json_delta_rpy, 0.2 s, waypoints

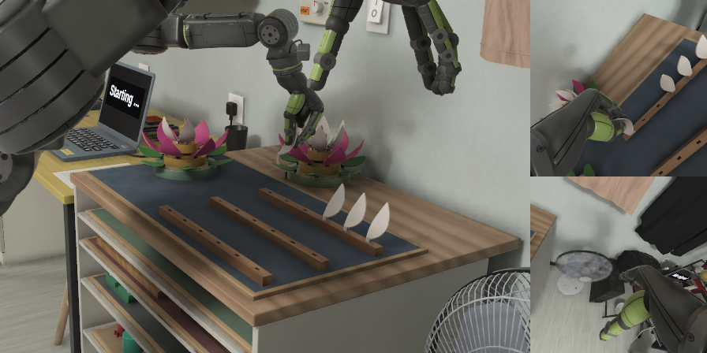R 422 -380 386, 0 -1 -100, 100 0 0, 96, tips 15 -12 123, 21 106 124, 4 106 125, -13 107 122, -28 104 102. L 494 316 146, -32 -7 -94, -92 -21 33, 0, tips 15 -41 124, 24 -52 126, 7 -53 124, -10 -41 58, -22 -41 52. Base. Camera 199 -1031 493, 17 94 -29, 99 -17 4

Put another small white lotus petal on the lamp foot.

{"right": {"position": {"x": 0.2, "y": 0.3, "z": 0.1}, "rotation": {"roll": 0.3, "pitch": 0.2, "yaw": 0.0}}, "left": {"position": {"x": -63.3, "y": 94.2, "z": 13.3}, "rotation": {"roll": 0.2, "pitch": -1.4, "yaw": -16.9}, "thumb": {"thumb_x": 1.0, "thumb_y": -10.0, "thumb_z": -3.0}, "index": {"index_x": -1.5, "index_y": 5.8, "index_z": -2.2}, "middle": {"middle_x": -0.5, "middle_y": 4.8, "middle_z": -2.5}, "ring": {"ring_x": -1.0, "ring_y": -1.4, "ring_z": -1.4}, "little": {"little_x": 0.4, "little_y": 0.2, "little_z": 0.1}}, "base": {"forward": 0.0, "left": -0.2, "turn_left": 0.0}}
